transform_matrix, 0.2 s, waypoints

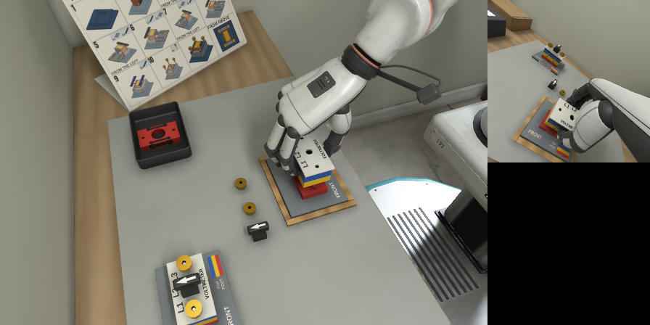R 494 -73 892, 0 0 -100, 100 0 0, 48, tips 21 30 177, 34 100 178, 9 100 178, -14 60 80, -31 59 72. Camera 712 295 1426, -15 -59 -79, -95 30 -5
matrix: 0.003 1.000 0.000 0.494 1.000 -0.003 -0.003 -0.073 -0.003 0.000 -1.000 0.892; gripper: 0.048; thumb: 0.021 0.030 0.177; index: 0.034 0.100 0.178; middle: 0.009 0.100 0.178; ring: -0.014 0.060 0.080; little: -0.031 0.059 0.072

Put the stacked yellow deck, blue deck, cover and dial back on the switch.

matrix: 0.003 1.000 0.001 0.493 1.000 -0.003 -0.003 -0.073 -0.003 0.001 -1.000 0.886; gripper: 0.033; thumb: 0.023 0.052 0.172; index: 0.033 0.088 0.176; middle: 0.008 0.089 0.175; ring: -0.014 0.060 0.079; little: -0.030 0.059 0.072
